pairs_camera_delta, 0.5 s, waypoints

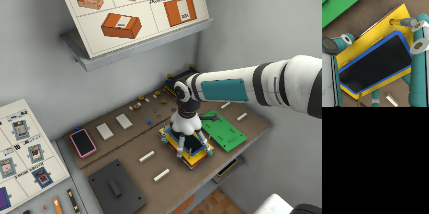R 87 123 721, 2 71 70, -80 44 -42, 123, tips 0 -72 146, 100 -32 140, 40 55 147, -39 55 147, -100 -32 138. Base. Camera 648, -1 -71 -70

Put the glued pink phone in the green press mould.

position x=+0 y=-3 z=-3 grip=+10 thumb thumb_x=+0 thumb_y=-3 thumb_z=+0 index index_x=+11 index_y=-4 index_z=-9 middle middle_x=+4 middle_y=+5 middle_z=+0 ring ring_x=-5 ring_y=+5 ring_z=+0 little little_x=-12 little_y=-4 little_z=-8 | base forward=+0 left=+0 turn_left=+0.0
